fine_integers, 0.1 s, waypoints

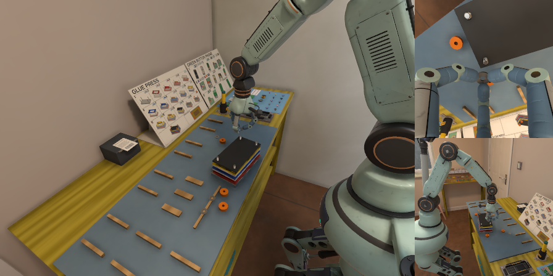R 400 -116 128, 1 -1 -100, 85 52 1, 15, tips 0 -17 132, 13 7 133, -13 7 133. Base. Camera 160 536 575, 43 -70 -58, -87 -49 -5
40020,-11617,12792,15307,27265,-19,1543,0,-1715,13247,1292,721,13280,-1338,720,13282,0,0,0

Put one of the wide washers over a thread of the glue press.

39452,-11019,11992,15357,27309,111,42,0,-1396,13039,842,461,12961,-835,472,12941,2,31,0
